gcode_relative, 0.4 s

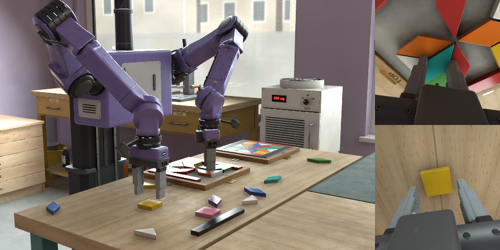R 441 -326 43, 0 0 -100, 100 7 0, 60. L 395 21 35, 0 0 -100, -70 71 0, 33. Base. Camera 1298 -1292 445, -59 79 -17, 80 60 -1

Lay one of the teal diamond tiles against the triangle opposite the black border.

T2 G91 G1 X0.0 Y0.0 Z0.0 A0.0 B0.0 C0.0 S47.7
